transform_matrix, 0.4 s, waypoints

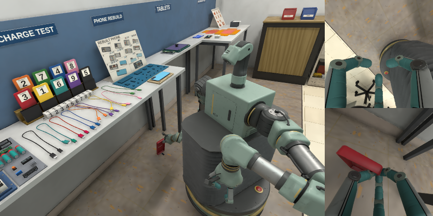R 170 -594 155, 20 -75 -63, -97 -25 0, 0, tips 0 -10 146, 5 3 145, -5 3 146. L 314 268 648, 0 0 -100, 45 -89 0, 36, tips 0 26 133, 23 -13 133, -22 -13 133. Base. Camera 667 536 1310, -34 -77 -54, -89 45 -8
right matrix: 0.157 -0.967 0.199 0.170 -0.606 -0.254 -0.754 -0.594 0.779 -0.003 -0.626 0.155; gripper: 0.000; thumb: 0.000 -0.010 0.146; index: 0.005 0.003 0.145; middle: -0.005 0.003 0.146
left matrix: 0.892 0.452 0.003 0.314 0.452 -0.892 -0.003 0.268 0.001 0.004 -1.000 0.648; gripper: 0.036; thumb: 0.000 0.026 0.133; index: 0.023 -0.013 0.133; middle: -0.022 -0.013 0.133
base: 0.000 0.000 0.000

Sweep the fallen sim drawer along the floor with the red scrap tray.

right matrix: 0.157 -0.967 0.199 0.164 -0.607 -0.253 -0.754 -0.578 0.779 -0.003 -0.627 0.155; gripper: 0.024; thumb: 0.000 0.012 0.132; index: -0.021 -0.012 0.124; middle: 0.022 -0.013 0.123
left matrix: 0.892 0.452 0.002 0.314 0.452 -0.892 -0.002 0.268 0.001 0.003 -1.000 0.648; gripper: 0.037; thumb: 0.000 0.027 0.133; index: 0.023 -0.014 0.133
